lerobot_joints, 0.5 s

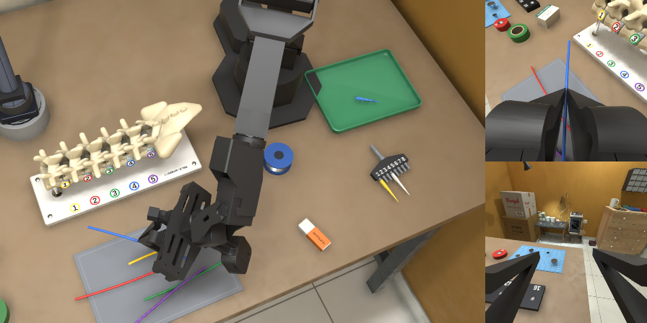R joints -89 -62 169 73 94 64, 254 -486 182, 95 17 -26, 21 -97 13, 66. L joints 31 16 105 45 64 62, 341 148 86, -29 -56 -77, -82 57 -11, 2. Camera 694 110 999, -42 22 -88, 34 94 7
{"right_j1.pos": -89.2, "right_j2.pos": -62.3, "right_j3.pos": 168.6, "right_j4.pos": 72.7, "right_j5.pos": 94.2, "right_j6.pos": 63.9, "right_grip.pos": 100, "left_j1.pos": 31.3, "left_j2.pos": 16.2, "left_j3.pos": 104.9, "left_j4.pos": 44.7, "left_j5.pos": 63.8, "left_j6.pos": 62.1, "left_grip.pos": 3}

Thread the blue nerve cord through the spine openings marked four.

{"right_j1.pos": -89.2, "right_j2.pos": -62.3, "right_j3.pos": 168.6, "right_j4.pos": 72.7, "right_j5.pos": 94.2, "right_j6.pos": 63.9, "right_grip.pos": 100, "left_j1.pos": 28.8, "left_j2.pos": 20.8, "left_j3.pos": 96.5, "left_j4.pos": 41.1, "left_j5.pos": 76.9, "left_j6.pos": 46.8, "left_grip.pos": 0}
